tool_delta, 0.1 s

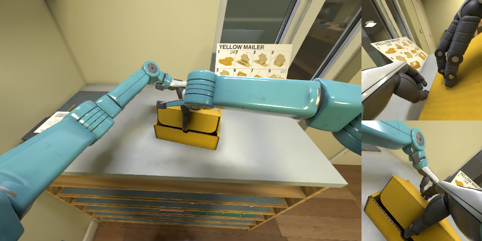R 18 325 384, -8 99 15, 6 -15 99, 90, tips 16 -5 125, 21 100 125, 4 101 125. L 48 366 505, 39 90 -21, -85 26 -46, 12, tips 16 -32 125, 21 -60 125, 4 -60 125. Base. Head 14 43. Camera 1315, 0 68 73, 100 0 0

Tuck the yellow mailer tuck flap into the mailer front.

R502487507515500503484t499503501i499495501m500499500 L501500501500500500501t503502500i500500500m500500500 B500500500
